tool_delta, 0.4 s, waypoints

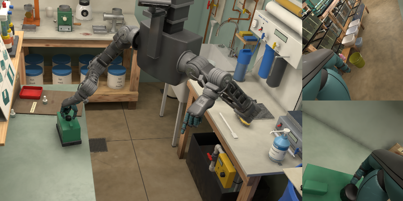R -323 1203 1606, -1 100 0, -100 -1 -1, 23, tips 15 21 124, 15 73 126, 6 44 74, -10 40 66. L 266 839 1138, 0 100 0, 68 0 73, 72, tips 15 12 123, 16 -105 124, 6 -44 74, -10 -40 66. Base. Camera 1342, 6 54 84, 99 -12 0

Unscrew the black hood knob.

R500499500501500496492t500505500i500494499m500500500r500500500 L500500500t500500500i500500500m500500500r500500500 B500500500
